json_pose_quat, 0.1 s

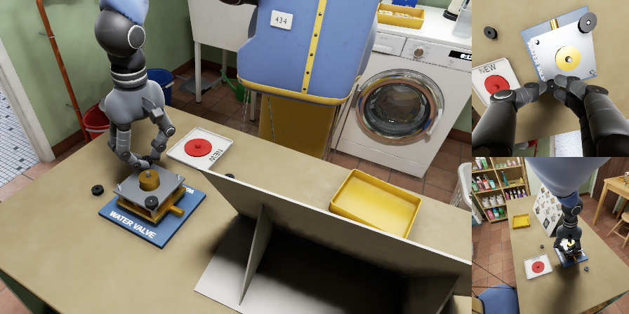R 674 -192 97, -1 0 -100, 87 -49 -1, 13, tips 0 -18 176, 15 16 178, -15 18 178. Camera 1090 160 552, -71 -25 -66, -36 93 3
{"arm": {"position": [0.674, -0.192, 0.097], "rotation": [0.002, -0.862, -0.506, 0.003], "gripper": 0.013, "thumb": [0.000, -0.018, 0.176], "index": [0.015, 0.016, 0.178], "middle": [-0.015, 0.018, 0.178]}}

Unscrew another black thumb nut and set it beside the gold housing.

{"arm": {"position": [0.673, -0.193, 0.097], "rotation": [0.002, -0.863, -0.506, 0.004], "gripper": 0.010, "thumb": [0.000, -0.019, 0.176], "index": [0.015, 0.017, 0.178], "middle": [-0.015, 0.019, 0.178]}}
